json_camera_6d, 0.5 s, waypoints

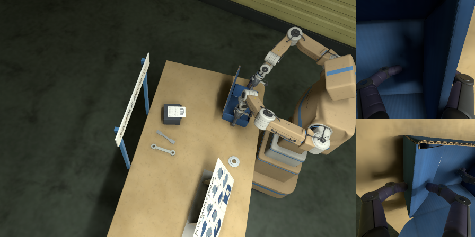R 472 -188 1995, -38 58 72, -28 67 -69, 33, tips 0 -23 130, 0 27 133. L 382 11 1947, -7 47 88, -37 80 -46, 49, tips 0 33 133, 0 -33 130. Base. Camera 2525, 6 -45 -89
{"right": {"position": [0.472, -0.188, 1.995], "rotation": [0.880, 0.467, 0.088, -0.284, 0.666, -0.690], "gripper": 0.033, "thumb": [0.000, -0.023, 0.130], "index": [0.000, 0.027, 0.133]}, "left": {"position": [0.382, 0.011, 1.947], "rotation": [0.925, 0.361, -0.118, -0.373, 0.805, -0.462], "gripper": 0.049, "thumb": [0.000, 0.033, 0.133], "index": [0.000, -0.033, 0.130]}, "base": [0.000, 0.000, 0.000]}

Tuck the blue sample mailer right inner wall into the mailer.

{"right": {"position": [0.476, -0.176, 2.024], "rotation": [0.805, 0.524, 0.278, -0.388, 0.820, -0.421], "gripper": 0.021, "thumb": [0.000, -0.020, 0.129], "index": [0.000, 0.018, 0.129]}, "left": {"position": [0.383, 0.019, 1.956], "rotation": [0.924, 0.361, -0.124, -0.375, 0.792, -0.481], "gripper": 0.052, "thumb": [0.000, 0.031, 0.132], "index": [0.000, -0.037, 0.137]}, "base": [0.000, 0.001, -0.001]}
